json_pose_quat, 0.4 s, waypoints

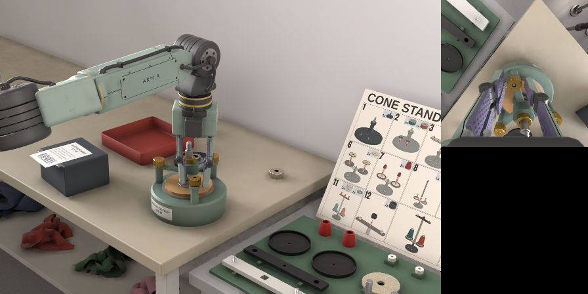R 490 -373 914, 0 0 -100, -65 76 0, 33. Base. Camera -433 -1293 1571, 67 62 -42, 69 -73 2
{"arm": {"position": [0.490, -0.373, 0.914], "rotation": [0.001, -0.347, 0.938, 0.001], "gripper": 0.033}, "base": [0.000, 0.000, 0.000]}

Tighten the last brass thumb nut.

{"arm": {"position": [0.490, -0.374, 0.915], "rotation": [0.001, -0.718, 0.696, 0.001], "gripper": 0.034}, "base": [-0.001, 0.000, 0.000]}
